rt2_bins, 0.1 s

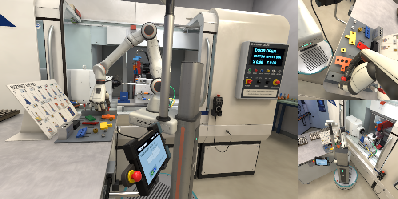R 388 186 974, 17 -45 -88, -36 80 -48, 12, tips 29 26 178, 28 56 160, 9 62 105, -14 57 94, -30 55 85. Base. Camera -393 911 1273, 49 -85 -20, -86 -51 4

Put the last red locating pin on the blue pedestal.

0 128 128 132 128 128 128 255 128 128 128 128 128 128 128 128 128 128 128 128 128 128 128 128 128 128
